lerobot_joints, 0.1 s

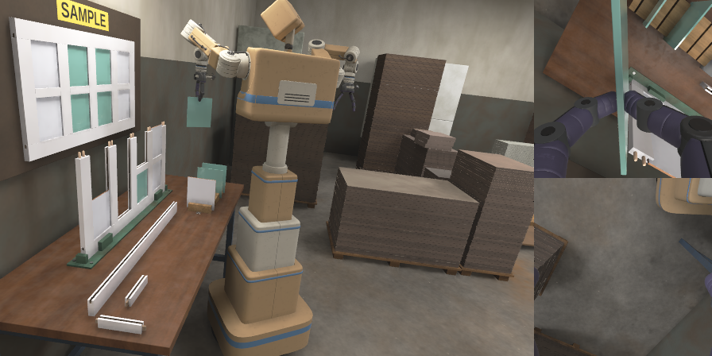R joints 116 2 71 133 83 30 38, 172 -497 1293, 0 0 -100, 0 100 0, 126, tips 0 -74 146, 0 74 147. L joints 119 25 -123 78 -75 28 148, 471 284 1261, 4 0 -100, -99 -13 -4, 0, tips 0 6 145, 0 -8 146. Torso joints 749. Base. Camera -1446 781 1453, 85 -43 -30, -42 -90 11
{"right_j1.pos": 115.9, "right_j2.pos": 2.4, "right_j3.pos": 71.5, "right_j4.pos": 133.3, "right_j5.pos": 83.1, "right_j6.pos": 30.1, "right_j7.pos": 38.1, "right_grip.pos": 100, "right_thumb_x.pos": 0.0, "right_thumb_y.pos": -74.4, "right_thumb_z.pos": 146.1, "right_index_x.pos": 0.0, "right_index_y.pos": 73.7, "right_index_z.pos": 146.7, "left_j1.pos": 119.4, "left_j2.pos": 24.5, "left_j3.pos": -122.5, "left_j4.pos": 77.9, "left_j5.pos": -74.9, "left_j6.pos": 28.1, "left_j7.pos": 147.6, "left_grip.pos": 0, "left_thumb_x.pos": 0.0, "left_thumb_y.pos": 6.3, "left_thumb_z.pos": 144.7, "left_index_x.pos": 0.0, "left_index_y.pos": -8.0, "left_index_z.pos": 145.7, "t1.pos": 748.7, "forward.pos": 0.0, "left.pos": 0.0, "turn_left.pos": 0.0}

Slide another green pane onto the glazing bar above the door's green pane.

{"right_j1.pos": 115.9, "right_j2.pos": 2.4, "right_j3.pos": 71.4, "right_j4.pos": 133.4, "right_j5.pos": 83.1, "right_j6.pos": 30.1, "right_j7.pos": 38.1, "right_grip.pos": 100, "right_thumb_x.pos": 0.0, "right_thumb_y.pos": -74.4, "right_thumb_z.pos": 146.1, "right_index_x.pos": 0.0, "right_index_y.pos": 73.6, "right_index_z.pos": 146.8, "left_j1.pos": 119.4, "left_j2.pos": 24.6, "left_j3.pos": -122.5, "left_j4.pos": 77.9, "left_j5.pos": -75.0, "left_j6.pos": 28.1, "left_j7.pos": 147.6, "left_grip.pos": 0, "left_thumb_x.pos": 0.0, "left_thumb_y.pos": -22.5, "left_thumb_z.pos": 125.8, "left_index_x.pos": 0.0, "left_index_y.pos": 34.9, "left_index_z.pos": 113.0, "t1.pos": 748.7, "forward.pos": -0.1, "left.pos": 1.0, "turn_left.pos": 0.3}
